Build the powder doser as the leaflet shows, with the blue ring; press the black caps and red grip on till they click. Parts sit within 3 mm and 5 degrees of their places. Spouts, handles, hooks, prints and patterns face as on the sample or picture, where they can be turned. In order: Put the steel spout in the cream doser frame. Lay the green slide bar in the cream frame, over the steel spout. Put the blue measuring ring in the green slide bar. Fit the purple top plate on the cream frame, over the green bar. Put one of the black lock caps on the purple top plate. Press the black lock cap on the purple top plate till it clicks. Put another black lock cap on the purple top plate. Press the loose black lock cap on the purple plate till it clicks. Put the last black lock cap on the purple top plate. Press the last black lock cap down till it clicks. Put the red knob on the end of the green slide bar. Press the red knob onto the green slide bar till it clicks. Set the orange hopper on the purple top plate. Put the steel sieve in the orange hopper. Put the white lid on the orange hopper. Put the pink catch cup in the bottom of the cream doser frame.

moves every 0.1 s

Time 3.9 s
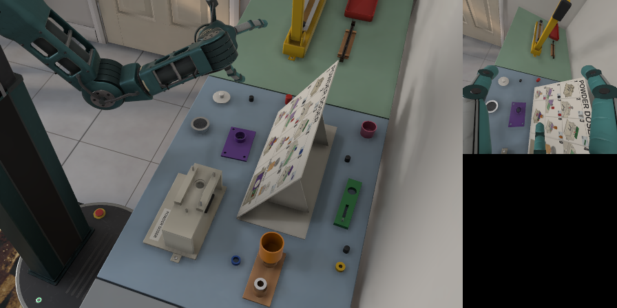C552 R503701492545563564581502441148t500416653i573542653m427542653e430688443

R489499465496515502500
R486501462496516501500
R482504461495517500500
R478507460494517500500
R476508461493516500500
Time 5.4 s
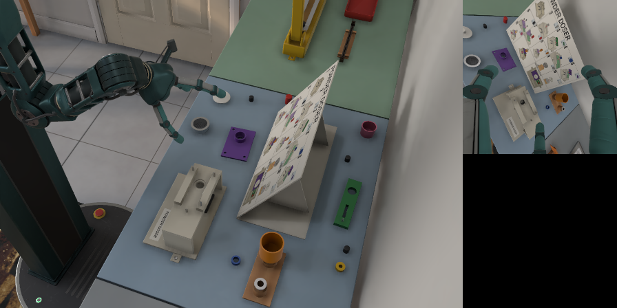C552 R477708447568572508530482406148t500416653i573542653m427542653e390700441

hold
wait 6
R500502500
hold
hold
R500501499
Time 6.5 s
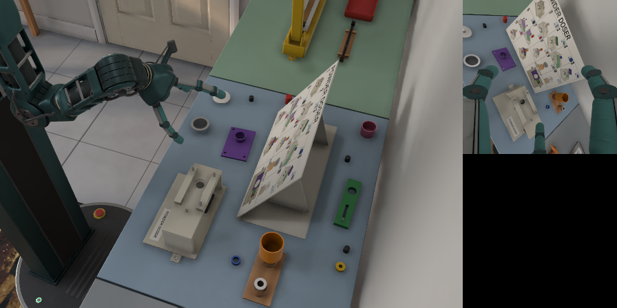C552 R477709447568573508530482406148t500416653i573542653m427542653e390700441

R499500495501502500500
R498500490503504500500t500503500i498499500m502499500
R496502480506508500500t500508500i493496500m507496500
R495504471508512501500t500512500i490494500m510494500
R494505466509514501500t500510500i490494500m510494500
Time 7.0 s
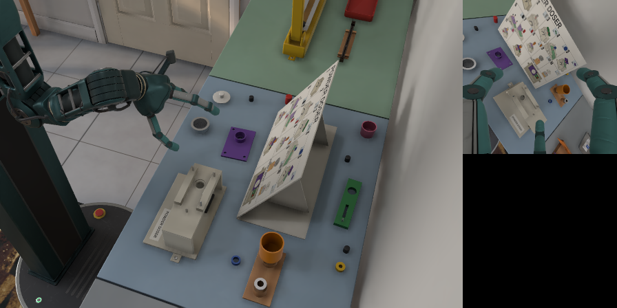C552 R476709439569572506519490402136t500424653i566538653m434538653e388700441

R494506464510515500500t500508500i491495500m509495500
R493507463510515500500t500505500i491495500m509495500
R492507462510515501500t500505500i491495500m509495500
R491506461510515501500t500506500i491495500m509495500
R490505460510514501500t500507500i491495500m509495500
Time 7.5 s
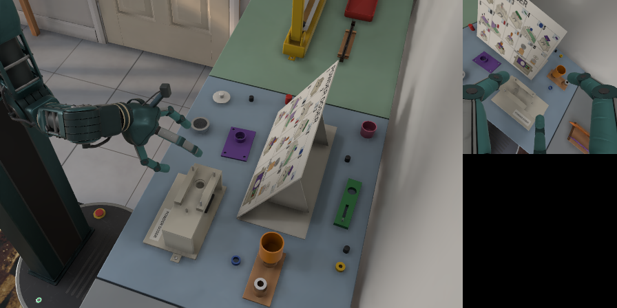C552 R471712416569572501489511401105t500436653i551529653m449529653e387700441

R488504458510514502500t500508500i490494500m510494500
R486504457511515502500t500508500i490494500m510494500
R484504456511514502500t500508500i490494500m510494500
R484503455511514503500t500508500i490494500m510494500
R483502454510514503500t500508500i489494500m511494500
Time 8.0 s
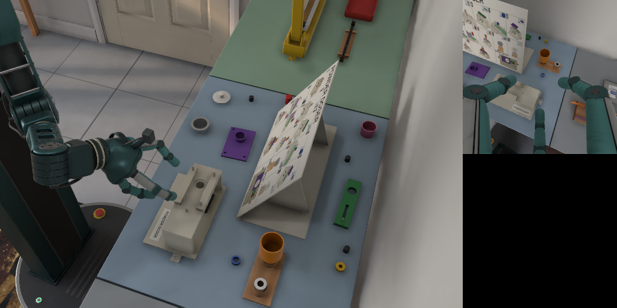C552 R463713395567575499466529410077t500447653i538522653m462522653e390700434

R482502454510514503500t500510500i489494500m511494500
R481501454510515503500t500512500i490494500m510494500
R481501454510515504500t500512500i495497500m505497500
R481501453510514504500t500513500i496498500m504498500
R481501453510514503500t500503499i497498499m503498499
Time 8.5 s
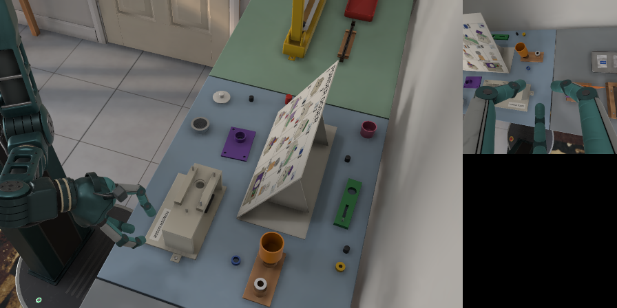C552 R453713370562579497443542430048t500464653i526515653m474515653e392697419

R481500455510514503500t500511497i484491494m516491494
R482500458508513503500t500503500i499500500m501500500
R486500469505510503500t500504501
R492501481503506502500t500501501
R496501492502503501500
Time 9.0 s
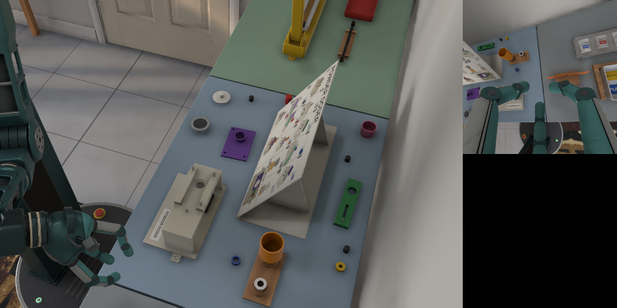C552 R444713350558582497428548450039t500471653i524514653m476514653e391693407

hold
hold
hold
hold
hold
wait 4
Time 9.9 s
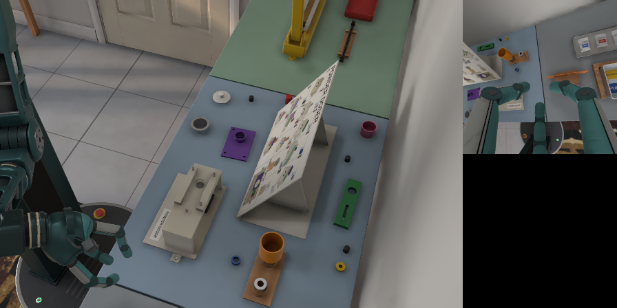C552 R444713350557582497428548450039t500472652i524514653m476514653e390693407

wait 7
B500500502
B500500509
B500500519
R501501500 B501500530
B501500540
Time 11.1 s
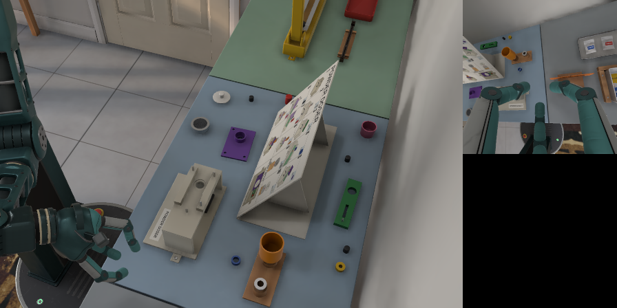C552 R449713354557582500431548446039t500472652i524514653m476514653e393693408

R502501501 B501500549
B501500556
B501500563
B501500569
R500501501 B501500574
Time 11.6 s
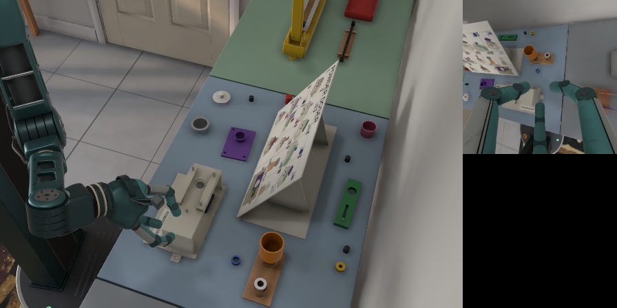C552 R469713374556582512444548433039t500472652i524514653m476514653e402693414

B502500577
B502500580
B501500581
B501500581
B502500580
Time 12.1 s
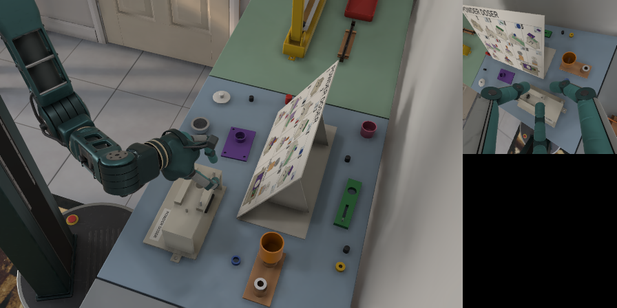C552 R487713407550582528466548419039t500472652i524514653m476514653e412693426

B502500577
B501500573
B501500567
B501500561
B501500553
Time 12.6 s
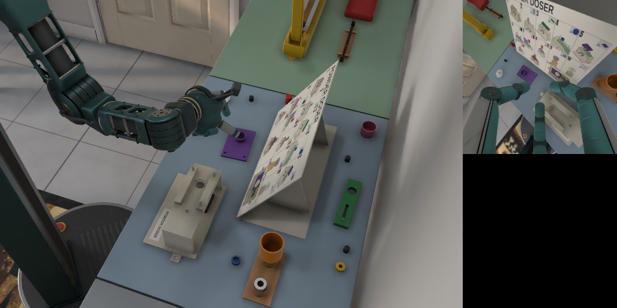C552 R495713440541582540489548413039t500472652i524514653m476514653e417693438

R500501499 B501500545
B501500536
B501500527
R500501499 B500500516
B501500506
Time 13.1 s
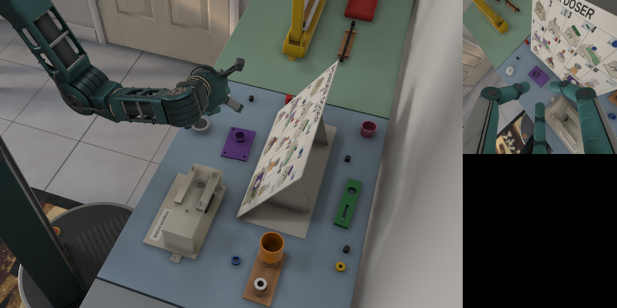C552 R496713455536582545500548412039t500472652i524514653m476514653e419693444

B507500495
R500501499 B518500485
B531499475
B543499466
R505504502 B553498459
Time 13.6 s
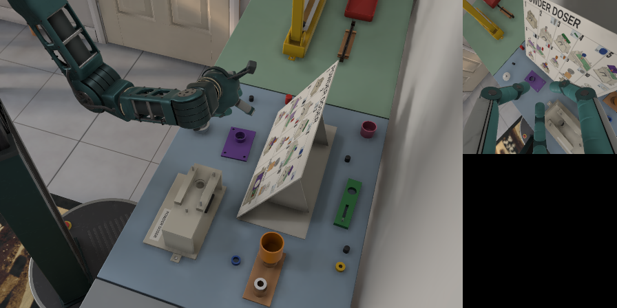C552 R505713452539582543494548413039t500472652i524514653m476514653e429693446

R504503501 B559498454
B563497451
B564497450
B562497452
B557498456
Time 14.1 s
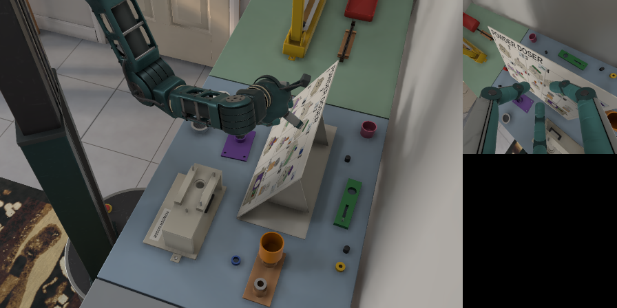C552 R534713443546582535478548415039t500472652i524514653m476514653e457693451

B549498462
B539499469
B528499479
B515499489
R494499494 B505500494
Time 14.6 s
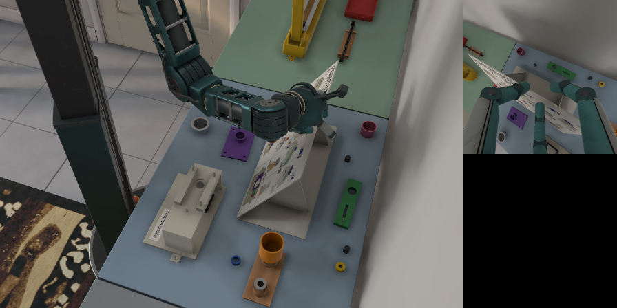C552 R551714437548582530469548417039t500472652i524514653m476514653e474692450

B504500487
B509499472
R498502491 B516499457
R504504497 B521499447
B524498438
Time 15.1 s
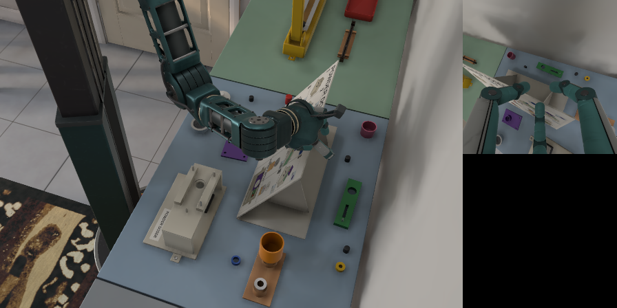C552 R548713423552581526462549421039t500472652i524514653m476514653e476692445

R505502508 B527498431
B528498429
B528498429
B527498430
B525498435
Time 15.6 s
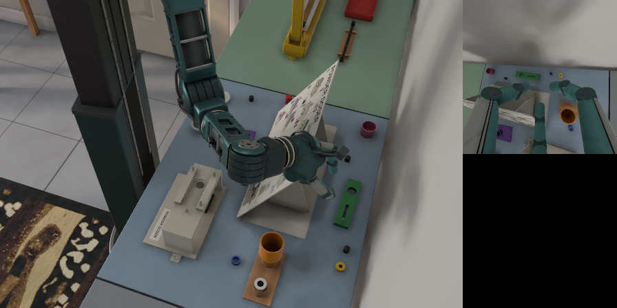C552 R548713394556582509441548435039t500472652i524514653m476514653e483693436

B522498443
B517499455
B512499468
R501499506 B507499480
hold
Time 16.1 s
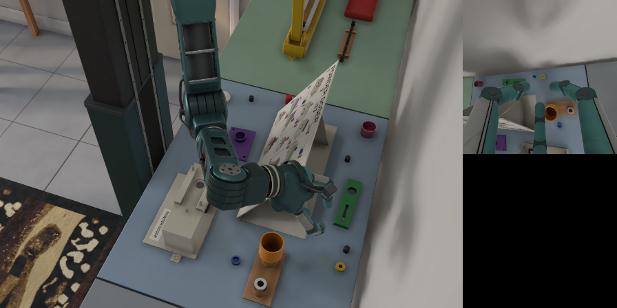C552 R542713377557582501432548445039t500472652i524514653m476514653e485693429

R499501500
hold
R500501499
hold
hold
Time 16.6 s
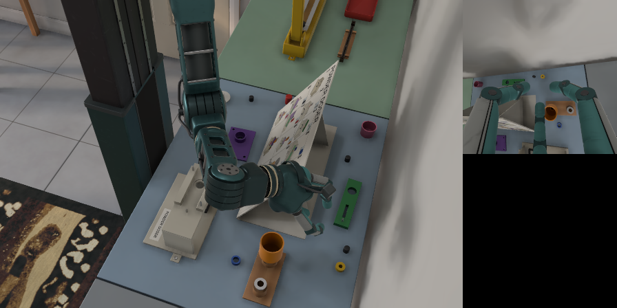C552 R542713377557582501432548445039t500472652i524514653m476514653e485693430

hold
hold
hold
R500503500 B500500500
R500508500e500507500
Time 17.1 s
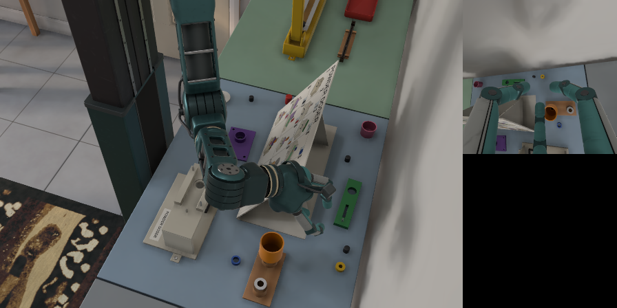C552 R542713377557582500431548445039t500472652i524514653m476514653e485693430

R500517501e500516499
R500522500e500521499
R500523500e500521499
R500520499e500520499
R500512500e500513499
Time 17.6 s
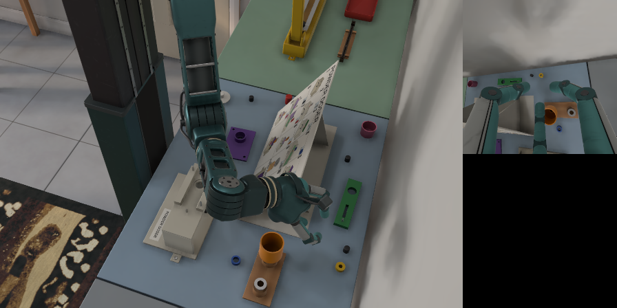C552 R542724377557582500431548446039t500472652i524514653m476514653e485703430

R500504500
hold
hold
hold
R499499499501501501500
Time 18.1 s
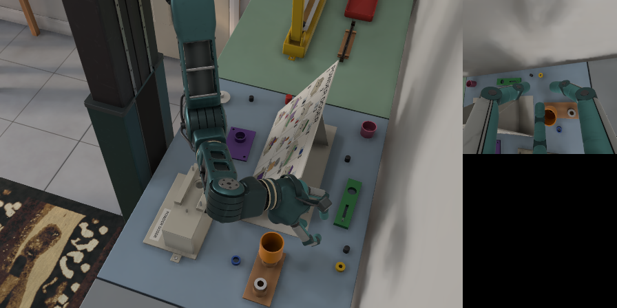C552 R542724377557582500431548445039t500472652i524514653m476514653e485704429

R497497499501502503500
R494500497503504506500
R491505496504506509500
R488512495505508511500
R486518495505509513500
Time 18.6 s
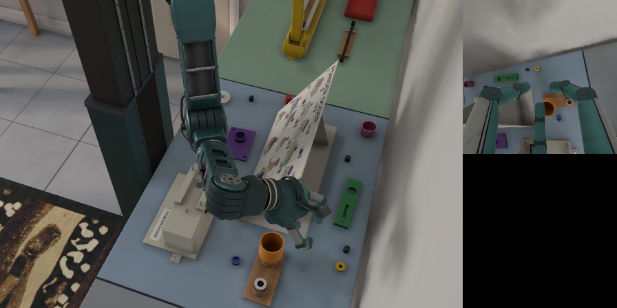C552 R538725375549587501423543453039t500472652i524514653m476514653e485703428

R484526494505510513500
R484532494505511513500
R483538494504512513500
R483542494503511513500
R483544495502511513500
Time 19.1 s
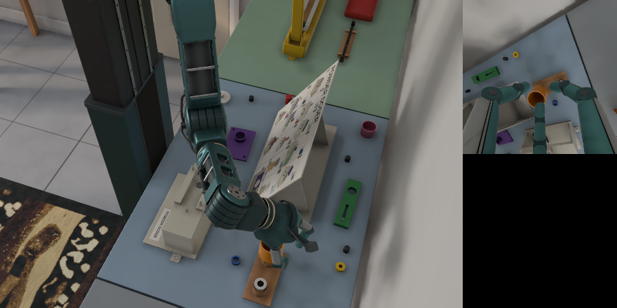C552 R529741372527596502407526474039t500472652i524514653m476514653e485704430

R484544496501511512500
R486541496500511510500
R488536496500510509500
R489531497500509508500
R491527498499507506500
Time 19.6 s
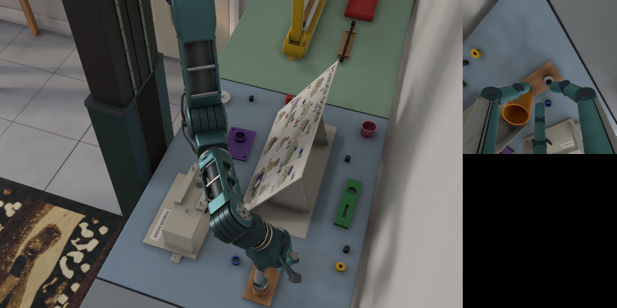C552 R520764370506600501400506495039t500472652i524514653m476514653e485705433

R494522498499505505500
R495517499499504504500
R497511499499503502500
R498507500500502501500
R499504499
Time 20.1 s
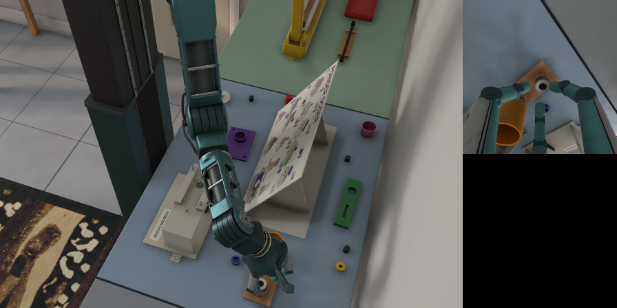C552 R517772369500600500400500502039t500472652i524514653m476514653e485705433

hold
R500501500
hold
hold
hold
R499508499
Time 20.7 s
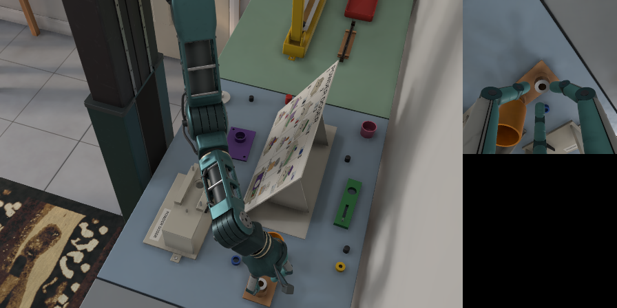C552 R517772369500600500400500502039t500472652i524514653m476514653e485705433

R498515498499501500500t500502500i497498500m503498500
R498516497t500508500i492496500m508496500
R499515498t500512500i489494500m511494500
R500509498t500511500i491495500m509495500
R500504499t500502498i495497497m505497497
